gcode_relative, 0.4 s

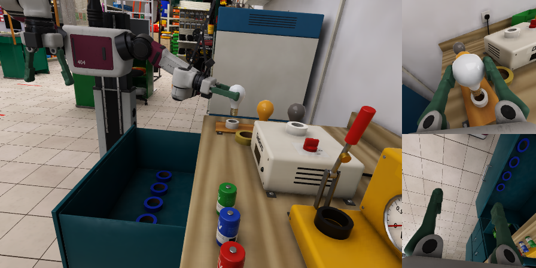R 521 76 446, 0 0 -100, 0 100 0, 100. L 337 621 410, 24 96 -16, 97 -24 0, 56. Camera 1170 533 594, -92 -3 -39, -6 100 7

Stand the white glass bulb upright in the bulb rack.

T2 G91 G1 X0.4 Y-1.0 Z-13.9 A0.0 B0.0 C0.0 S51.9
